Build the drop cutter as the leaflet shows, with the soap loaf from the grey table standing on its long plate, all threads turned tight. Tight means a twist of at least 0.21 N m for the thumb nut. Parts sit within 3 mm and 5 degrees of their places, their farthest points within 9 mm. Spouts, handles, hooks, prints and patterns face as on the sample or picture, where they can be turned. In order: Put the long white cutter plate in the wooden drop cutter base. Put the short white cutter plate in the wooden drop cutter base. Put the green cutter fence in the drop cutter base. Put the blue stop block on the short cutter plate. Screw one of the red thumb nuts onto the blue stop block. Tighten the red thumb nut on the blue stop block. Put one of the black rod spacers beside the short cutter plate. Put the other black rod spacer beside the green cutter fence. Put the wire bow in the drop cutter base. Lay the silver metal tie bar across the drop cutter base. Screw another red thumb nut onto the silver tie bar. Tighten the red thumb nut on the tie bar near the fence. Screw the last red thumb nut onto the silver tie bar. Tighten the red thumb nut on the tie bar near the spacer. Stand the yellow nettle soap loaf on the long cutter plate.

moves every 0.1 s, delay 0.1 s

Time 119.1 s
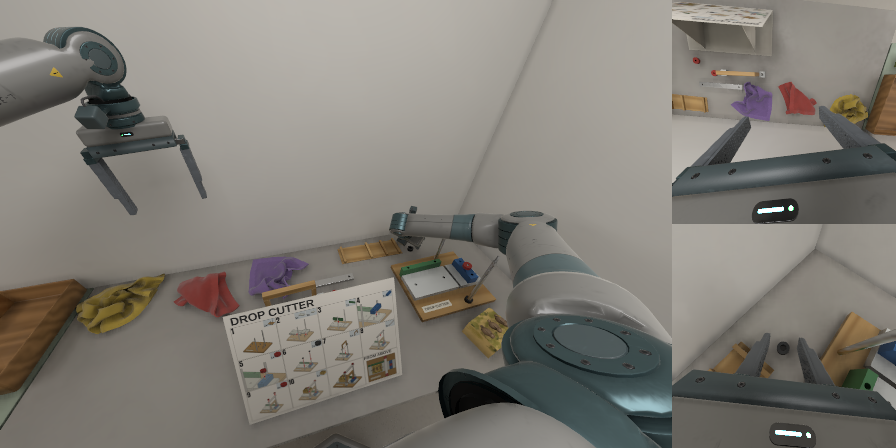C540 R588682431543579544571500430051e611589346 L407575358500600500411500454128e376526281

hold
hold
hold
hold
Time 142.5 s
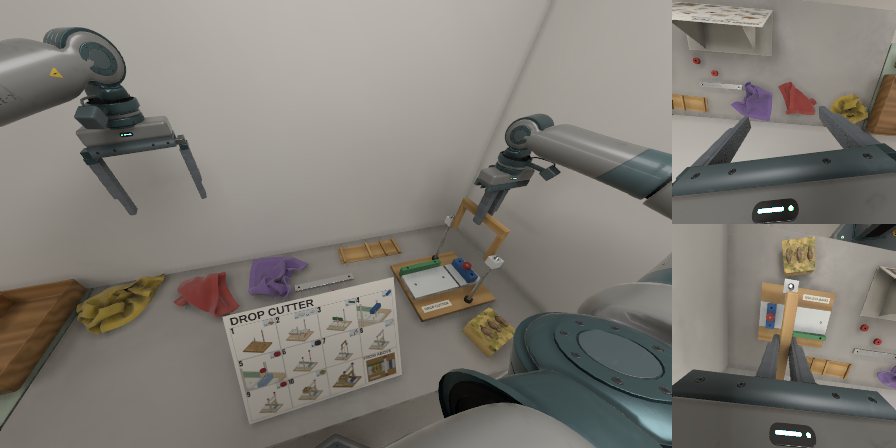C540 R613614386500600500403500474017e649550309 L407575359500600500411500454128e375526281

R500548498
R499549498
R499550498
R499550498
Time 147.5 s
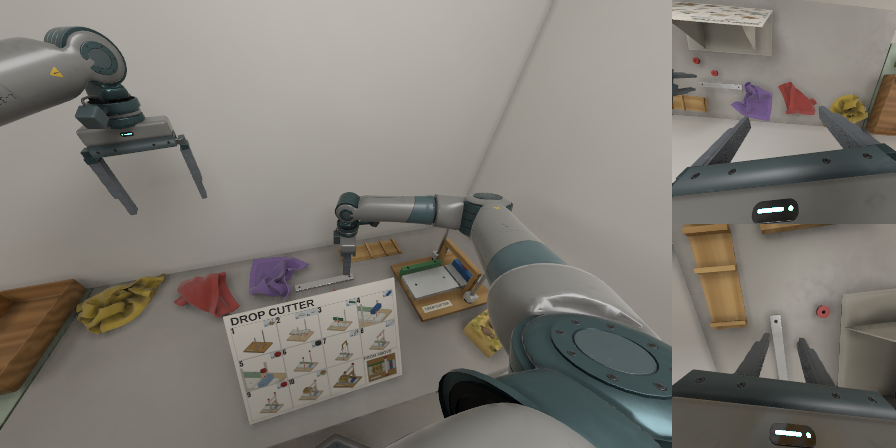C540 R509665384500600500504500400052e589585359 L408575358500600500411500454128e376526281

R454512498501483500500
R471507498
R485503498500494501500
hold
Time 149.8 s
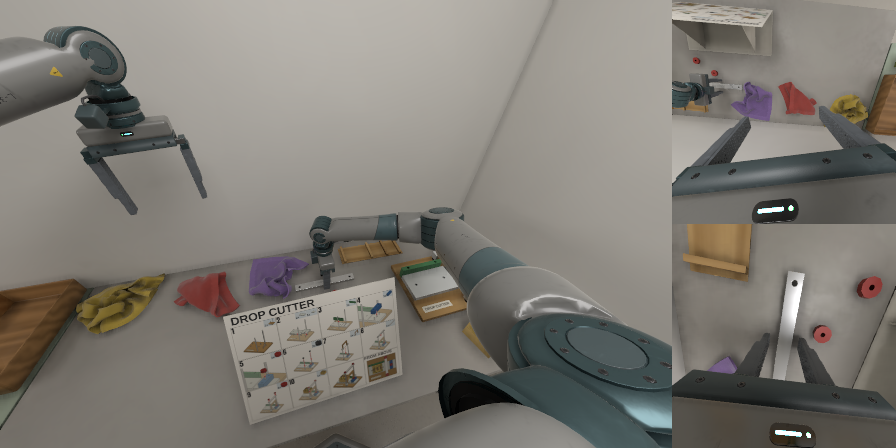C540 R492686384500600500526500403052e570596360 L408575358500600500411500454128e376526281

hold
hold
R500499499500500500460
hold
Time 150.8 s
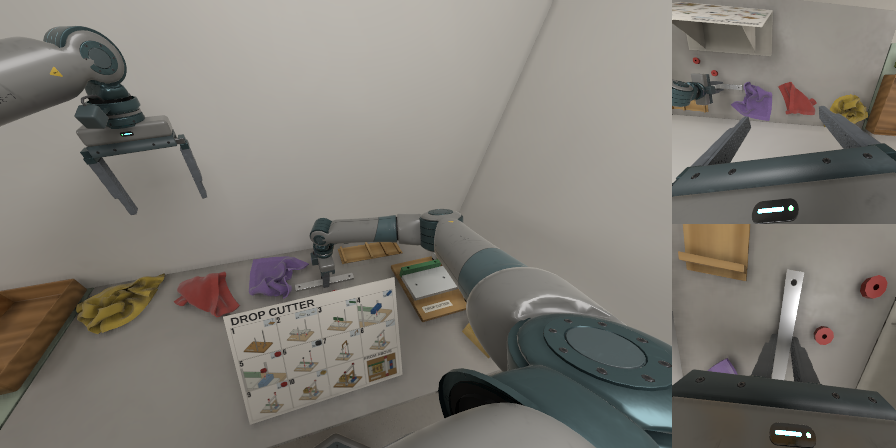C540 R492687384500600500526500403025e570597360 L408575358500600500411500454128e376526281

R509471499500504500500
R519466499500507500500
R534461499500512500500e534478500
R547458499500517500500e544475497
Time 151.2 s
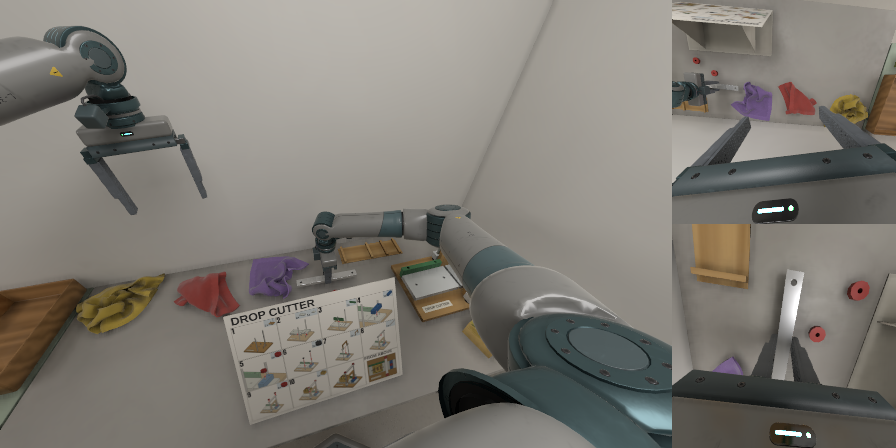C540 R495680384500600500521500402025e574594360 L408575358500600500411500454128e376526281

R555455500500520500500e552474493
R560455499500522500500e554473490
R562456499499522500500
R562456499499523500500
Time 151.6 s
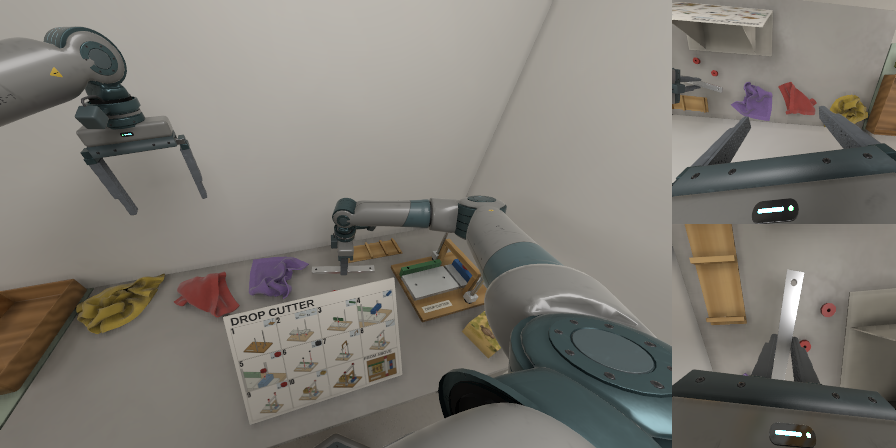C540 R511666384500600501500501400025e589586358 L408575358500600500411500454128e376526281

R562457499499523499500
R562457499500523499500
R563458499500523499500
R564459499500523500500
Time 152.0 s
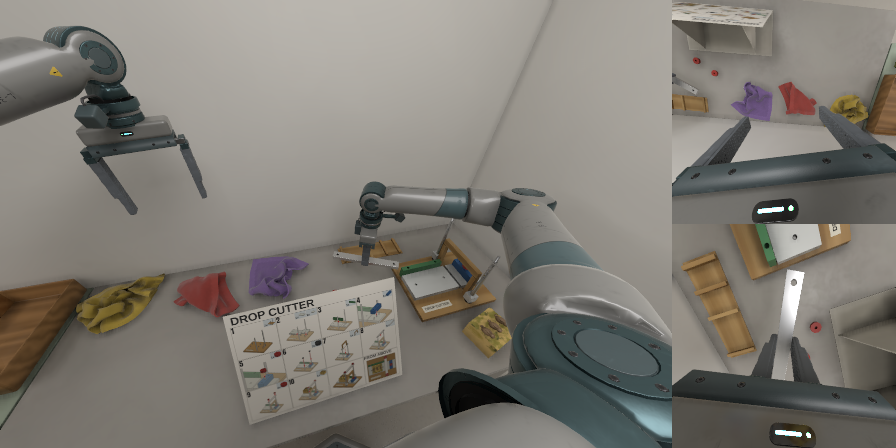C540 R533652385500600501473501404025e611575350 L408575358500600500411500454128e376526281

R565460499500524500500
R565461499500524500500
R566462499500524500500
R566464499500524500500
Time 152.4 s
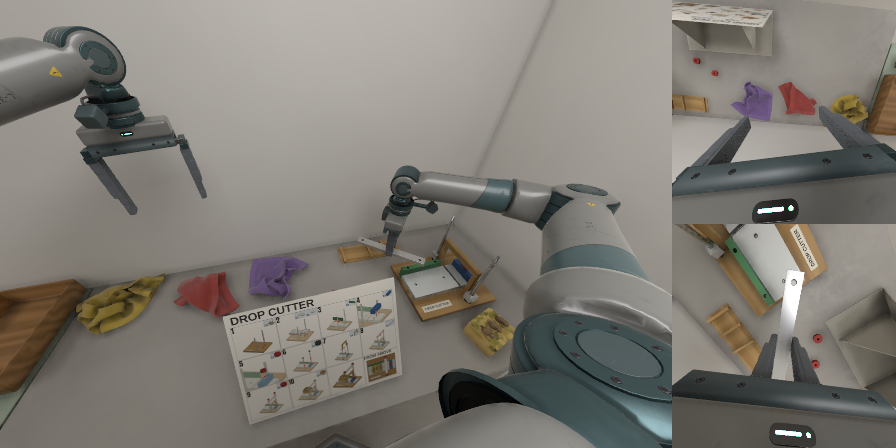C540 R551642385500600501452500412025e623569343 L408575358500600500411500454128e376526281

R567466499500525499500
R568467498500525499500
R569468498500525500500
R569469499500525500500
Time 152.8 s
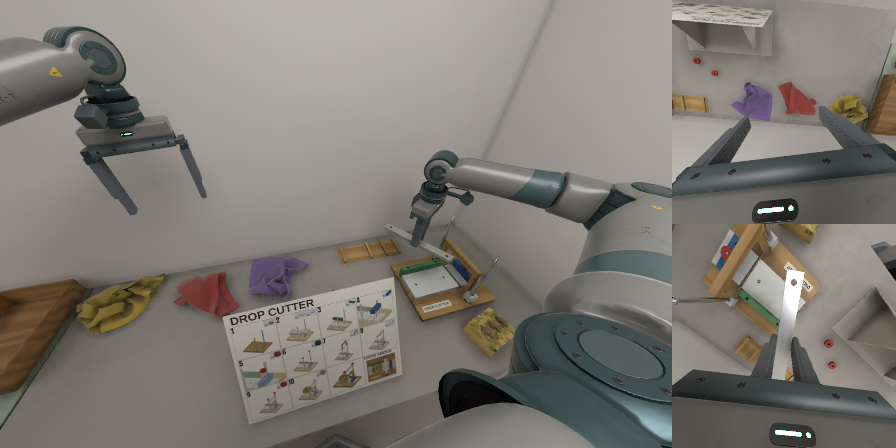C540 R572631385500600500430500428025e635562331 L407575358500600500411500454128e375526281

R569470499500526500500
R570471499500526500500
R570472499500526499500
R568475499500525499500
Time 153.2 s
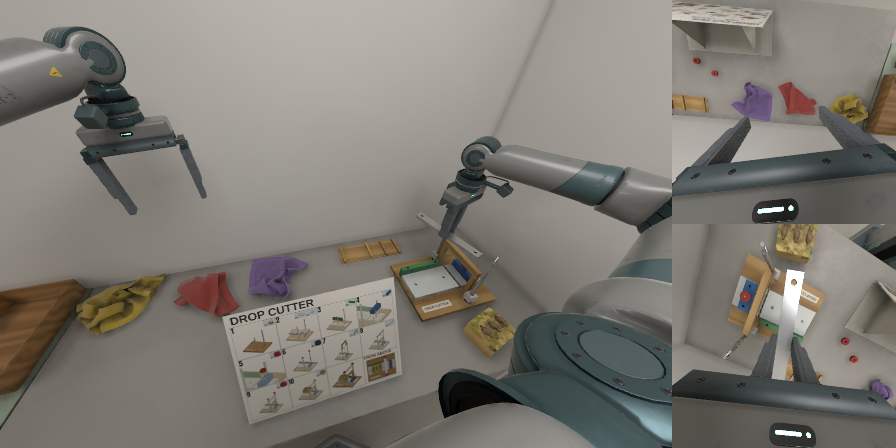C540 R593623385500600500413500450025e644555318 L407575359500600500411500454128e375526281

R558482499500521499500
R545490499500517500500
R529501499
R515509499
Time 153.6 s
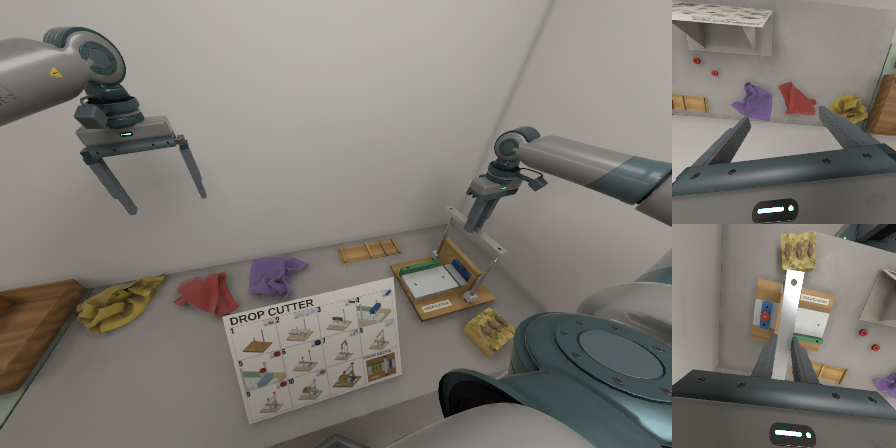C540 R611618386500600500404500471025e649551310 L407575359500600500411500454128e375526281

R506510498
R502506498501501499500
hold
hold
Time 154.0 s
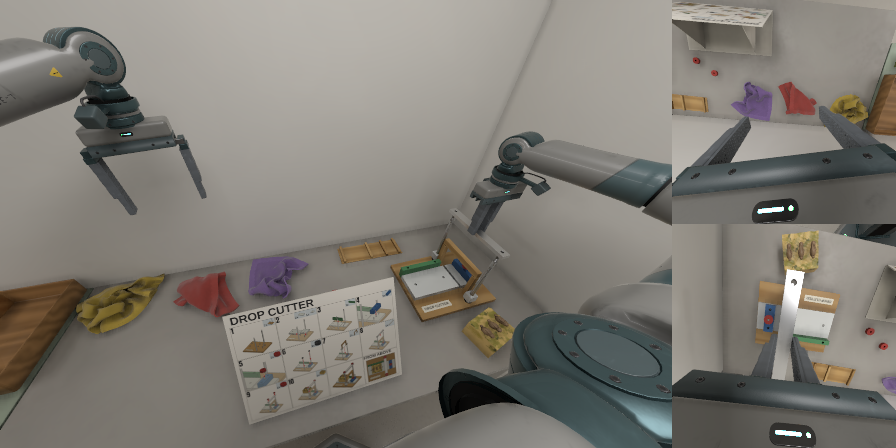C540 R614621386500600500404500473025e650550308 L407575359500600500411500454128e375526281

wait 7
R499497498
hold
hold
hold
hold
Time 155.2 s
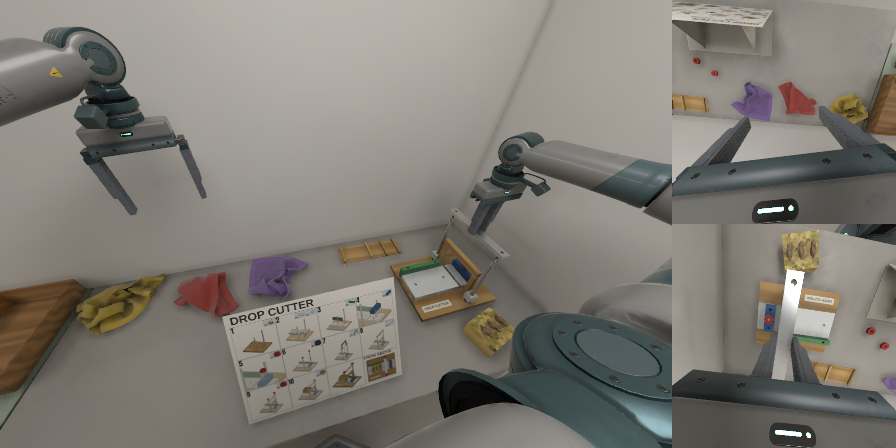C540 R614621386500600501404501474025e650550308 L407575359500600500411500454128e375526281

hold
R499498499
R499499500499500501500
hold
R499500500
R499501499
R499502499
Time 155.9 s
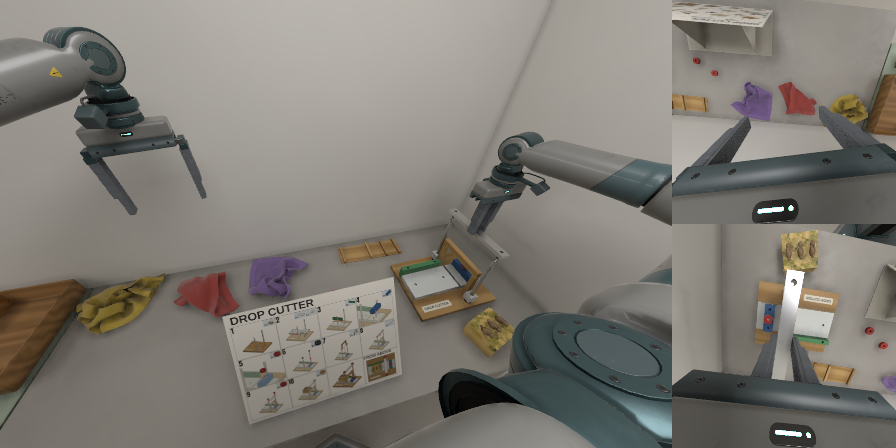C540 R613621386499600500404499474025e650551308 L407575359500600500411500454128e375526281

R499504498
R500505498
R500506498
R500506498
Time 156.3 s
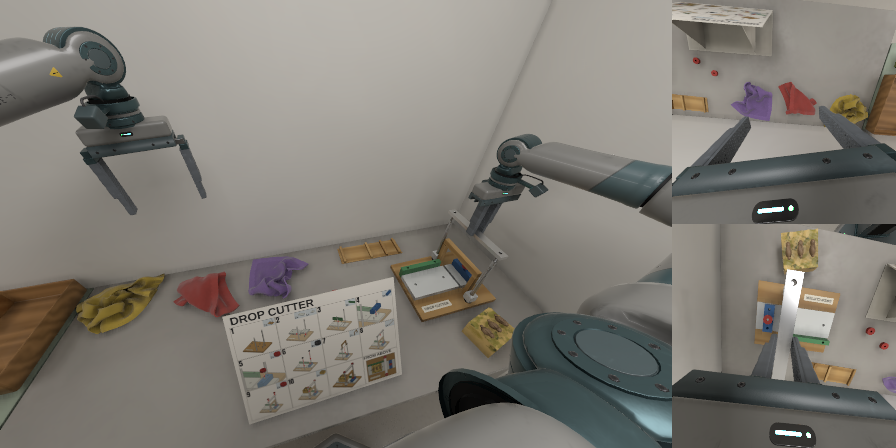C540 R613623386500600499403499474025e649551309 L407575359500600500411500454128e375526281

R499507499
R499506499
R499505498
R499505498
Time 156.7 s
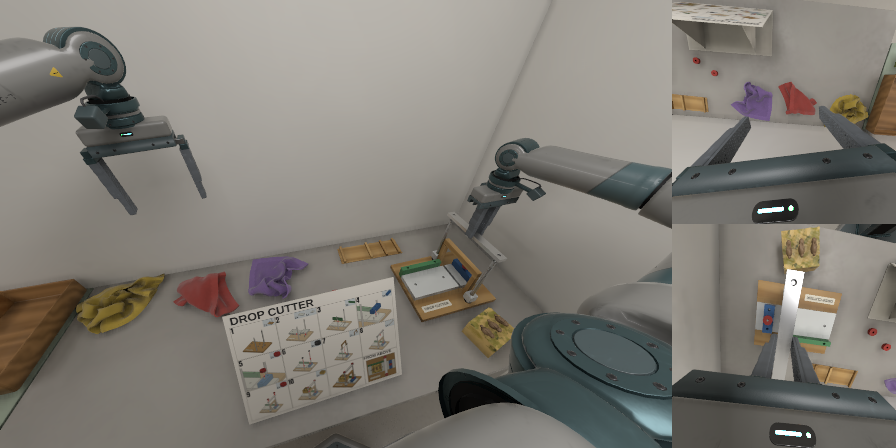C540 R613625386499600500404499474025e649551309 L407575359500600500411500454128e375526281

R499505498
R499505498
R499506499
R499506498
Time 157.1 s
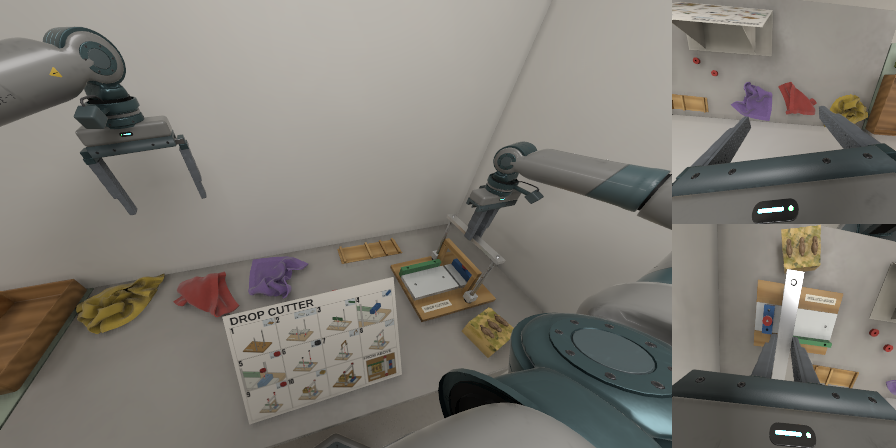C540 R613627386500600500404500474025e649551309 L407575359500600500411500454128e375526281

R499504498
R499502498
hold
hold
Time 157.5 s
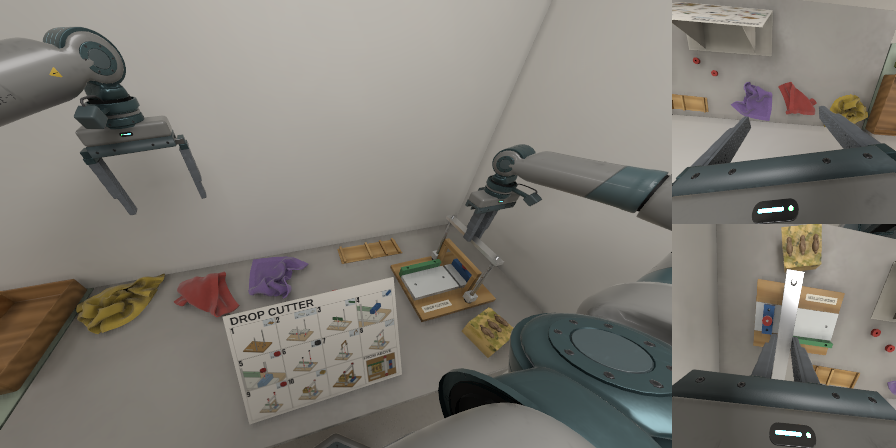C540 R614629386500600500404500474025e649551309 L407575359500600500411500454128e375526281

R499499498
R499498498500500500513
hold
hold
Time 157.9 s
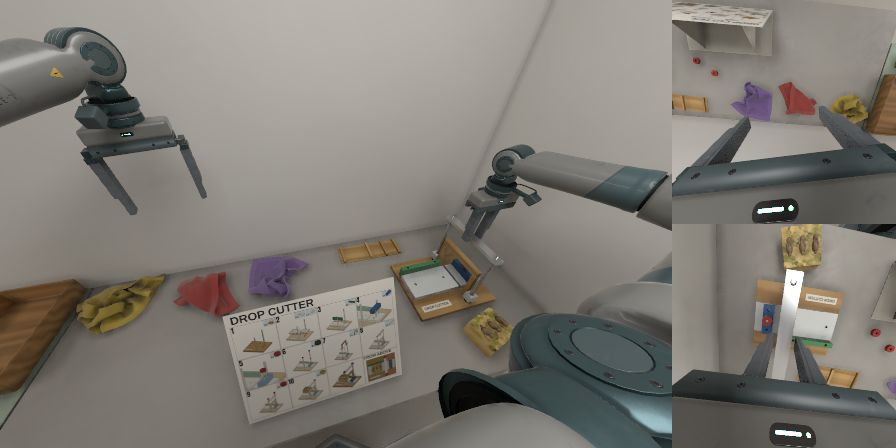C540 R613629386500600500404500474038e649551309 L407575359500600500411500454128e375526281

R500497498
hold
hold
hold
hold
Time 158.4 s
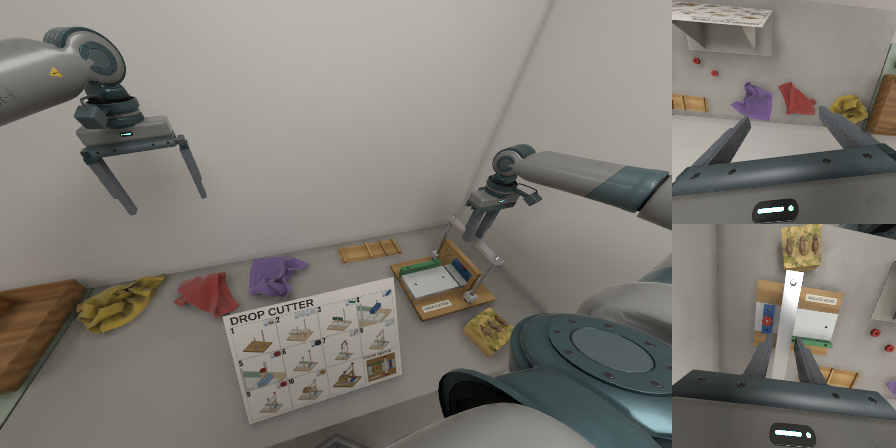C540 R614628386500600500404500474038e649551309 L407575359500600500411500454128e375526281

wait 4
Re497496505
Re497494504
hold
Re497492504
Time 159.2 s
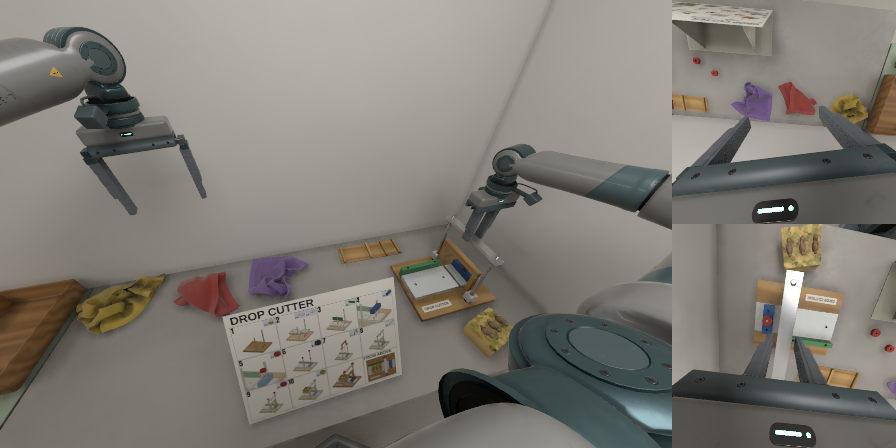C540 R613628386500600500404500474038e649550309 L407575359500600500411500454128e375526281

hold
hold
hold
hold
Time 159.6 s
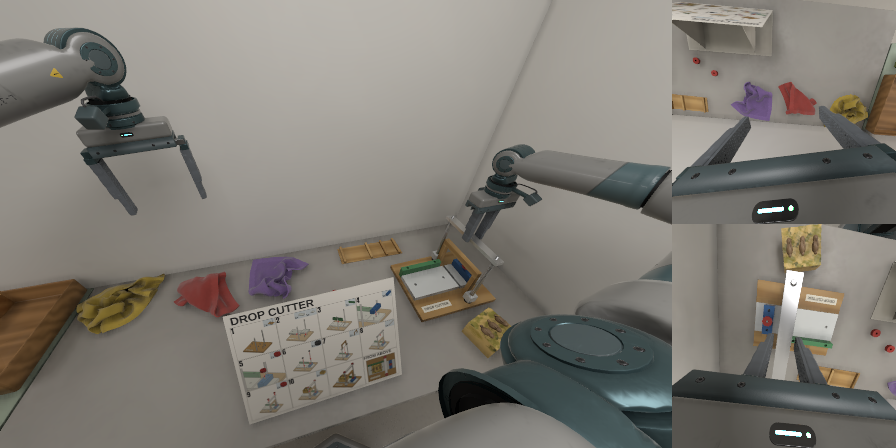C540 R614629386500600500404500474038e649548309 L407575359500600500411500454128e375526281

hold
R499490498
R497483498
R488479497500498500500
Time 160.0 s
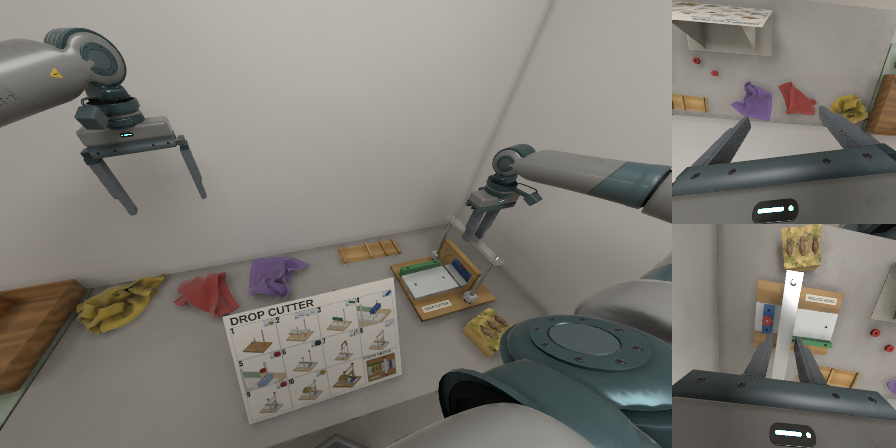C540 R613627386500600500404500474038e649548309 L407575359500600500411500454128e375526281

R476482495500496500500
R458488493500492500500
R443494491500490500518
R433500490500488500500
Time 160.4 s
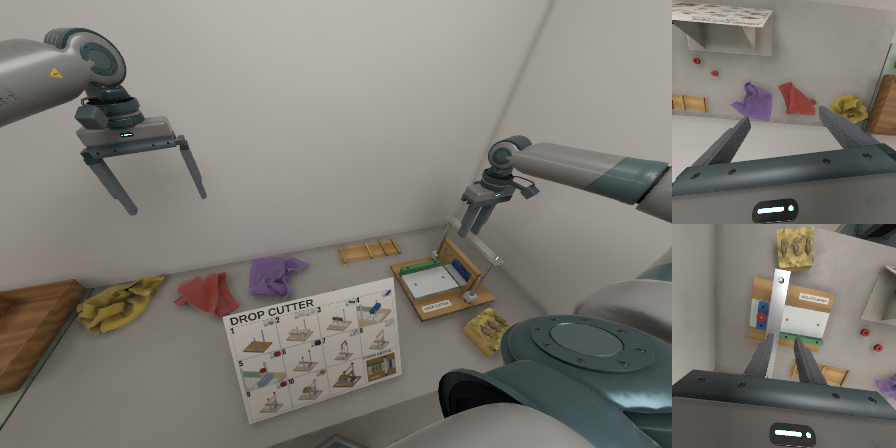C540 R605623385500600500405500469038e649549310 L407575359500600500411500454128e375526281

R429504489500487500500
R429510488500486500500
R429514488500486500500
R431520488500485501500
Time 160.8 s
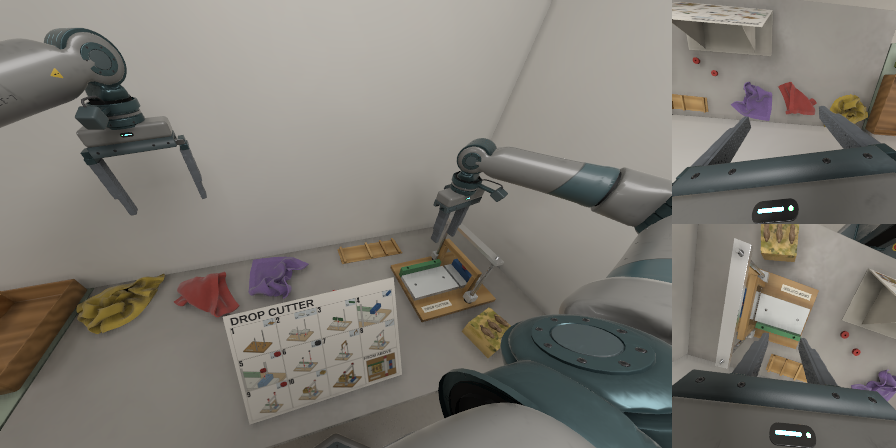C540 R582625382500600500411500454056e642558322 L407575359500600500411500454128e375526281

R432526488500485501500
R436533489500486501500
R438538489500486500500
R440541490500486500500e462537533
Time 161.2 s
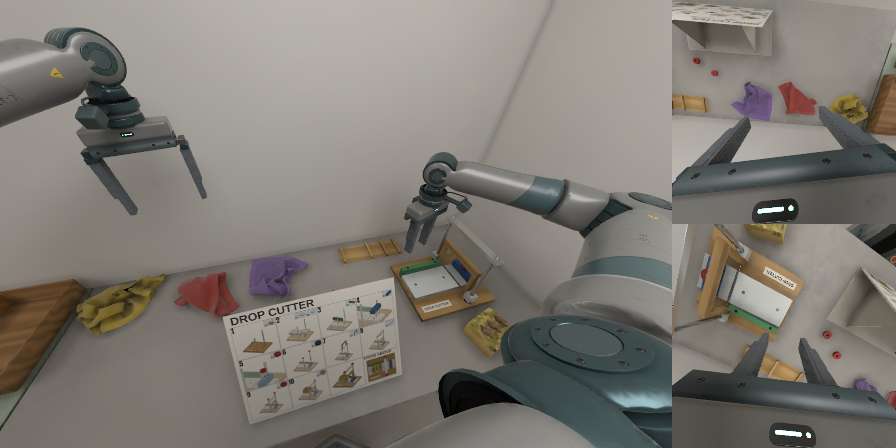C540 R564633379500600500418500443056e636566330 L407575359500600500411500454128e375526281

R440542490500486500500
R439541490500487500500
R438539490500487501500
R437537490500487501500
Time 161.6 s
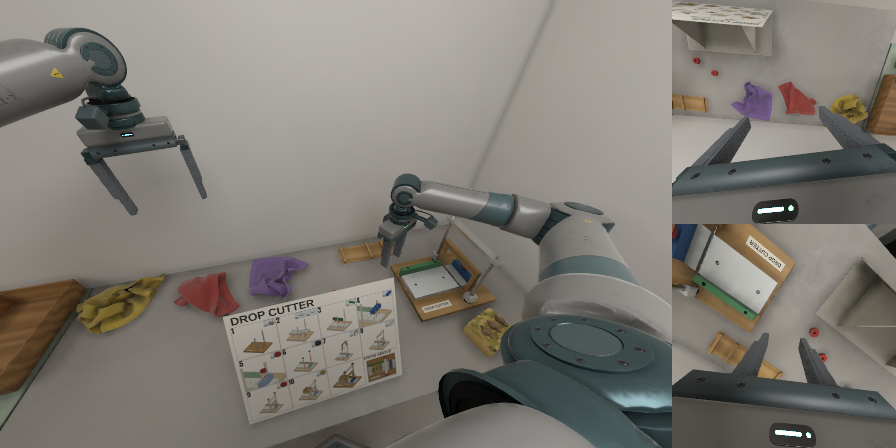C540 R545647376500600500427500431056e624578340 L407575359500600500411500454128e376526281

R436535490501487501500
R435534489501487500500
R435533489501487500500
R435531489501488500500
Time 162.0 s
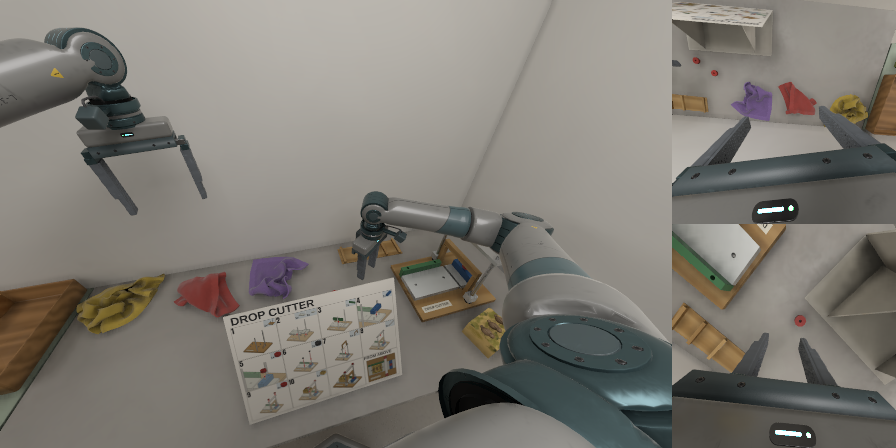C540 R523659373500600500439500421056e604593349 L408575358500600500411500454128e376526281

R436529490500488500500
R445524491500490500500
R456518492500492500500
R472511494501495501500
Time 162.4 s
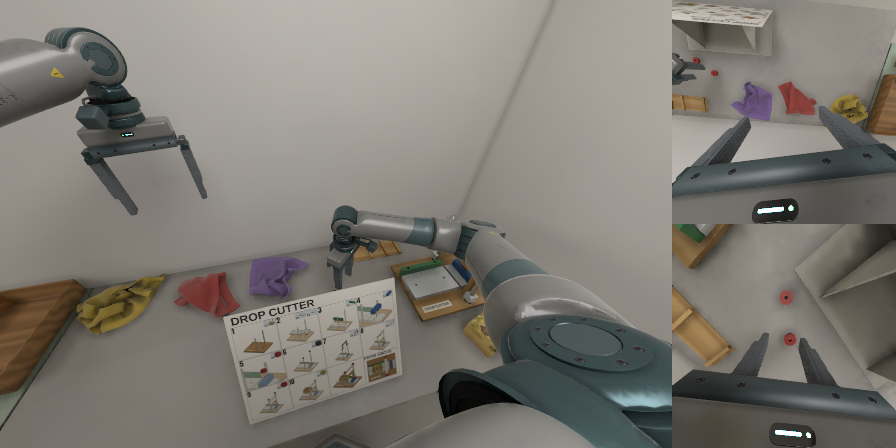C540 R507667371501600499448500415056e591600352 L408575358500600500411500454128e376526281

hold
hold
hold
hold
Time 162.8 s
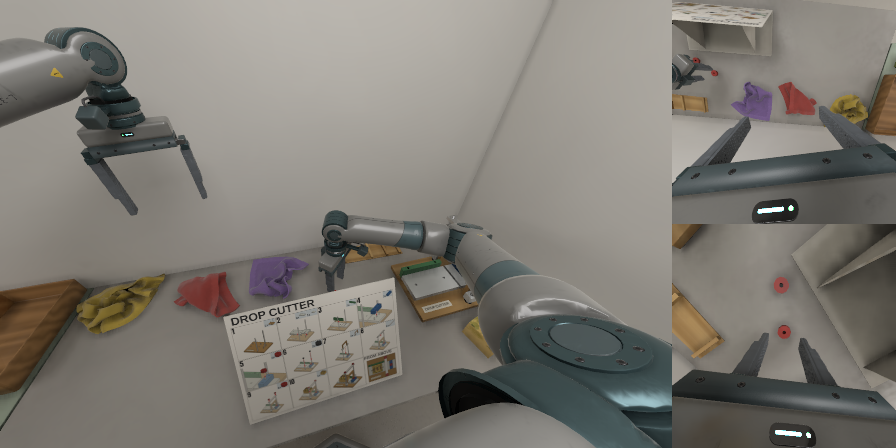C540 R502669370500600500451500413056e585603353 L408575358500600500411500454128e376526281

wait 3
R500499500
hold
hold
R500499499
hold
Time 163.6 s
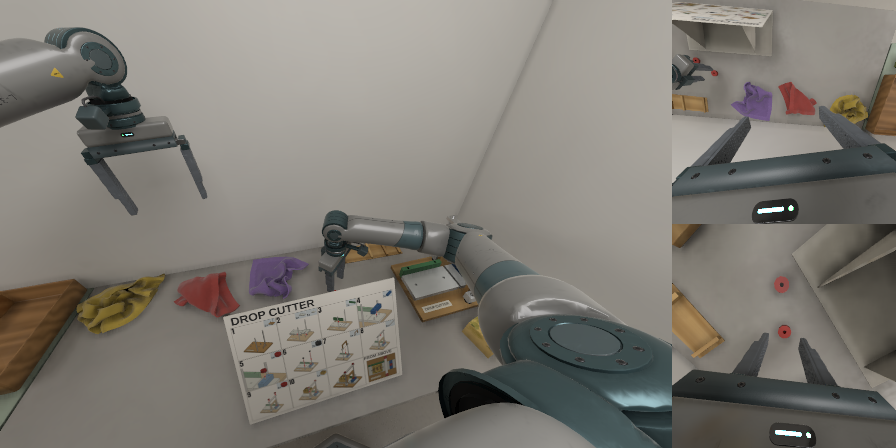C540 R502670370500600500451500413056e585603353 L408575358500600500411500454128e376526281

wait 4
R500511499e496503500
R499524498e495508498
R499535498
R499538498
R500536498
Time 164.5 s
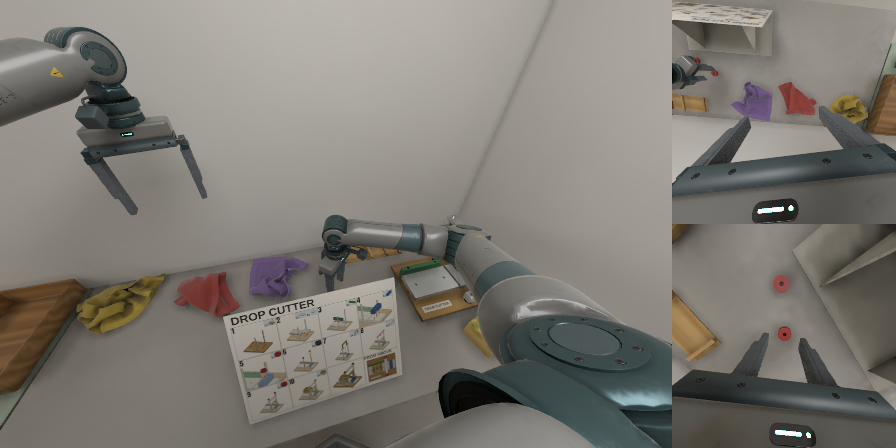C540 R502677370500600500451500413056e585605352 L408575358500600500411500454128e376526281

R501532498
R500522499
hold
hold
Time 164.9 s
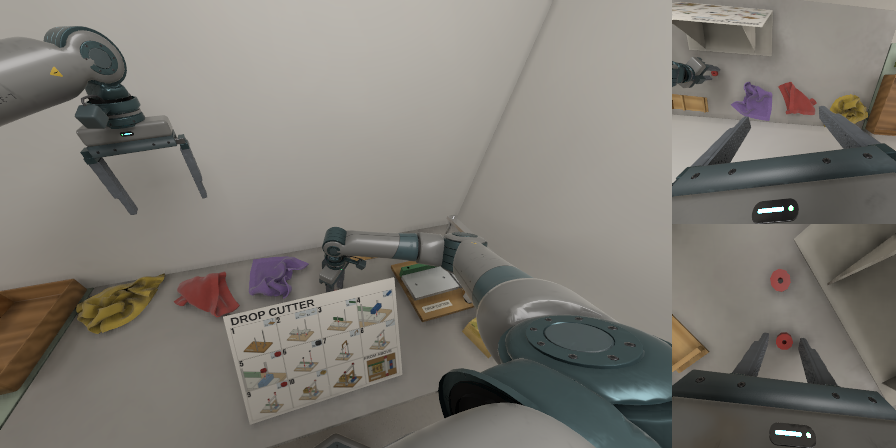C540 R502686370500600500451500413056e584609350 L408575358500600500411500454128e376526281

hold
hold
hold
R500499498500500499460
hold
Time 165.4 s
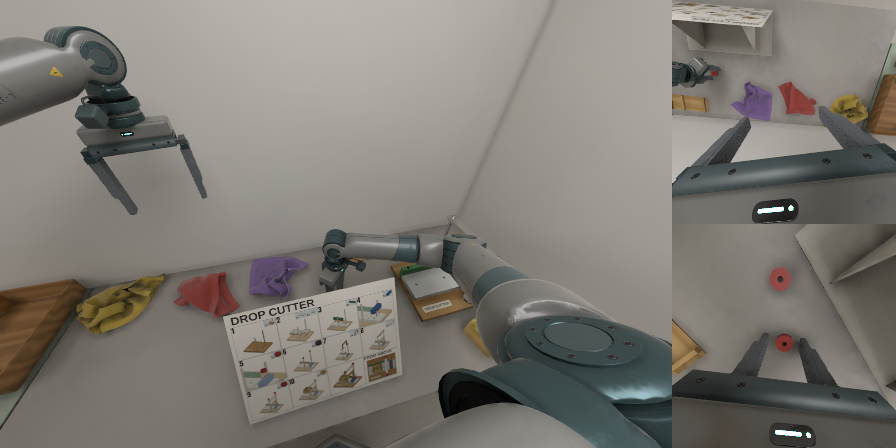C540 R502687370500600500451500413056e584609350 L408575358500600500411500454128e376526281

hold
R500498499500500500500
hold
hold
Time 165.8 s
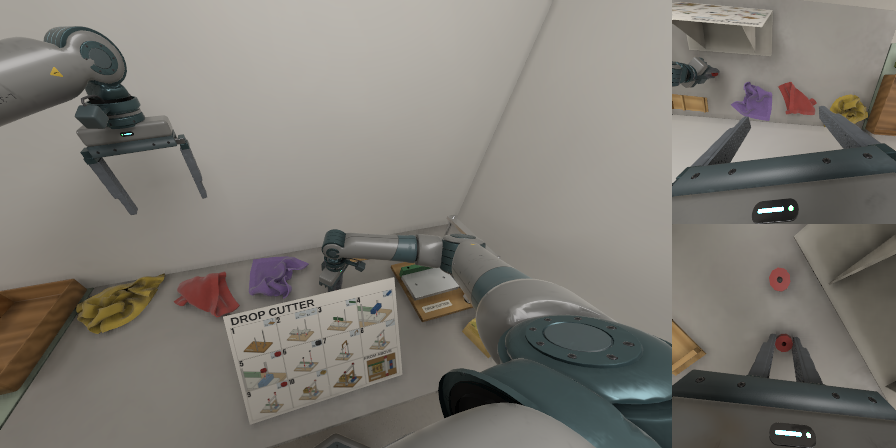C540 R502687370500600500451500413031e584609350 L408575358500600500411500454128e376526281

R500499499
R500497499
R500489499
R501478500500498500500
R506467502500494500500
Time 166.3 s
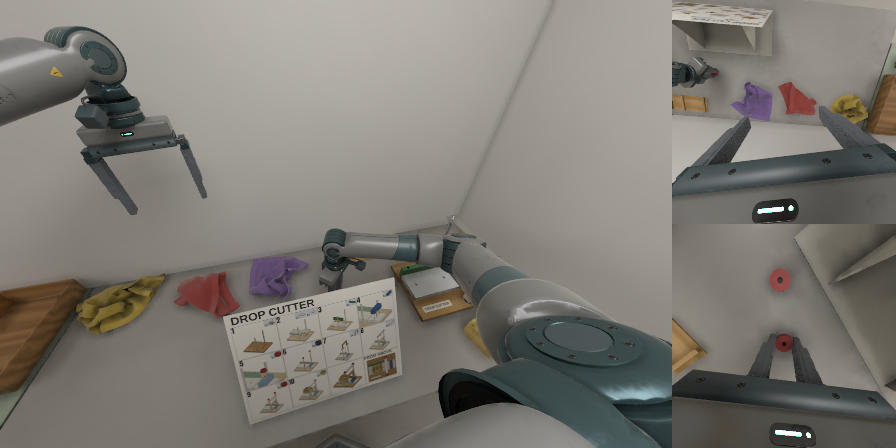C540 R502684370500600500451500413031e584608350 L408575358500600500411500454128e376526281

R513461503500489500500
R521457506500483500500
R526454508500479500500
R531453511500476500500
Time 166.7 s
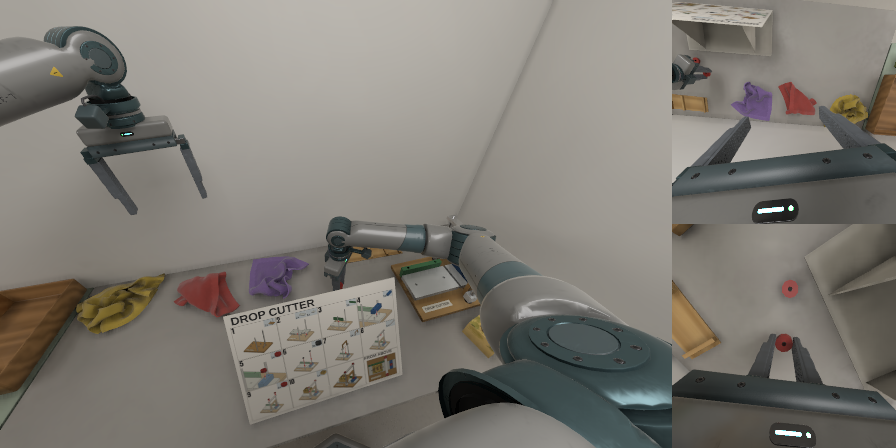C540 R507672372500600500465500406031e590601352 L408575358500600500411500454128e376526281

R533453512500475500500
R535455512500475500500
R538457513500474499500
R540459514500474499500
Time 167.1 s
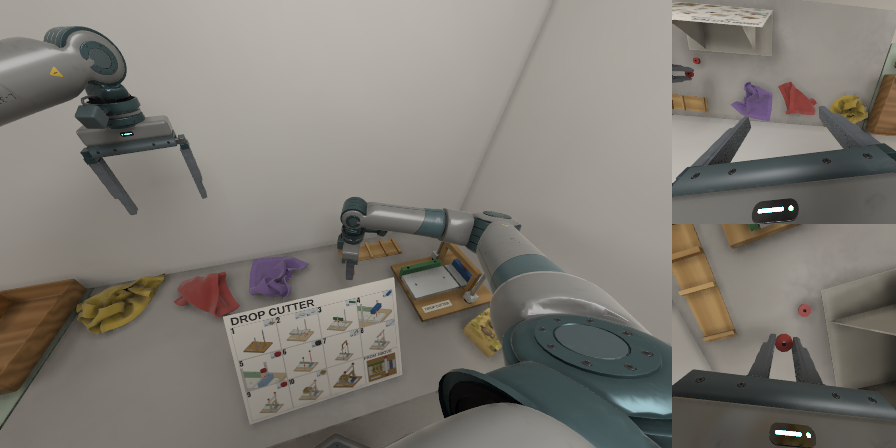C540 R516660376500600500487500401031e597593352 L408575358500600500411500454128e376526281

R543461515500474499500
R545462516500475500500
R549465517500475500500
R552467518500474500500
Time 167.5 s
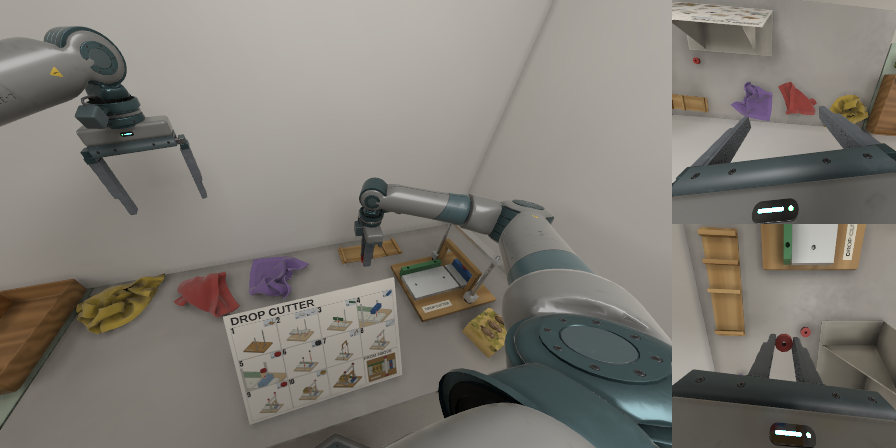C540 R529648381500600500515500401031e607584350 L408575358500600500411500454128e376526281

R555469520500474500500
R558471521500474500500
R560472522500474500500e529474482
R561474522500474499500e528475481
